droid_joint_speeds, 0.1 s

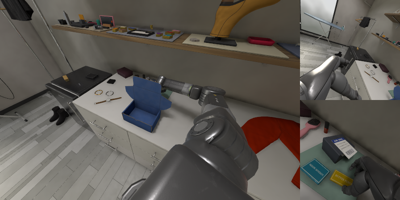R joints 33 69 -40 82 37 -67 87, 471 -599 850, 13 5 -99, 36 -93 0, 34, tips 15 12 125, 15 80 126, 6 44 74, -10 40 66, -22 39 60. L joints 22 35 5 134 54 -79 79, 445 186 1111, 30 -83 -48, -93 -36 3, 96, tips 15 12 123, 21 -106 124, 4 -106 125, -13 -107 122, -28 -104 102. Torso joints 316. Base. Head -46 43. Camera 61 -61 1412, 50 -53 -69, -71 -70 2

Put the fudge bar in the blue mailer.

[-0.11, -0.12, -0.04, -0.16, -0.11, 0.22, 0.02, 0.67, 0.000, 0.000, 0.000, 0.000, 0.000, 0.000, 0.000, 0.000, 0.000, 0.000, 0.000, 0.000, 0.000, 0.000, 0.000, 0.00, 0.00, 0.00, 0.00, 0.00, 0.00, 0.00, 0.00, 0.000, 0.000, 0.000, 0.000, 0.000, 0.000, 0.000, 0.000, 0.000, 0.000, 0.000, 0.000, 0.000, 0.000, 0.000, 0.000, 0.000, 0.000, 0.00, 0.00, 0.00]
